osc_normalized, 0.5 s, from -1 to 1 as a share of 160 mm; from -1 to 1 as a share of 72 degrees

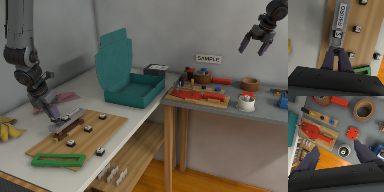R 593 -131 269, 26 31 -91, 36 -91 -21, 94. L 110 653 123, 31 -7 -95, -21 -98 0, 17. Base. Camera -627 100 593, 88 22 -43, 22 -97 -4

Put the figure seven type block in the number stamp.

[0.000, 0.000, 0.000, 0.000, 0.000, 0.000, -1.00, 0.007, 0.000, -0.042, 0.000, 0.000, 0.000, 1.00, 0.000, 0.000, 0.000]
